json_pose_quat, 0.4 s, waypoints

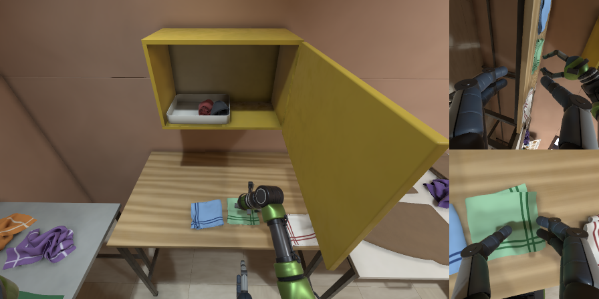R 634 -35 829, 42 -9 -90, 3 -99 11, 39, tips 0 -29 145, 12 28 147, -12 28 146. L 381 -19 801, 95 9 -30, 30 2 95, 55, tips 0 36 146, 12 -35 147, -12 -36 147. Base. Head 7 39. Camera 118 10 1575, 77 10 -63, 13 -99 0
{"right": {"position": [0.634, -0.035, 0.829], "rotation": [0.049, 0.976, 0.024, 0.212], "gripper": 0.039, "thumb": [0.000, -0.029, 0.145], "index": [0.012, 0.028, 0.147], "middle": [-0.012, 0.028, 0.146]}, "left": {"position": [0.381, -0.019, 0.801], "rotation": [0.395, 0.544, 0.596, 0.439], "gripper": 0.055, "thumb": [0.000, 0.036, 0.146], "index": [0.012, -0.035, 0.147], "middle": [-0.012, -0.036, 0.147]}, "base": [0.000, 0.000, 0.000], "head": [0.128, 0.680]}

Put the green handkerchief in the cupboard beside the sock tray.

{"right": {"position": [0.649, -0.005, 0.821], "rotation": [0.039, 0.984, 0.031, 0.170], "gripper": 0.040, "middle": [-0.012, 0.027, 0.146]}, "left": {"position": [0.380, -0.020, 0.801], "rotation": [0.393, 0.543, 0.599, 0.438], "gripper": 0.056, "thumb": [0.000, 0.038, 0.145], "index": [0.012, -0.036, 0.146]}}
